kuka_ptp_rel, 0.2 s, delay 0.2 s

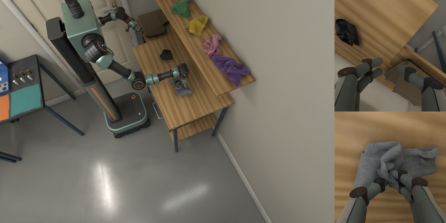R joints 27 16 67 22 -93 -107, 565 -333 859, 5 13 -99, -21 97 12, 0, tips 0 -7 146, 12 5 148, -12 6 148. L joints -18 29 132 27 -79 -40, 420 272 952, 48 -13 -87, -41 84 -35, 28, tips 0 23 145, 12 -22 146, -12 -22 146. Torso joints 806. Base. Camera 211 -1122 2148, 11 43 -90, 93 -36 -6

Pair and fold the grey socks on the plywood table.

R: PTP_REL {A1 0.03, A2 -0.13, A3 -0.03, A4 -0.12, A5 0.00, A6 0.04}
R: GRIP(0.4)
L: GRIP(28.3)
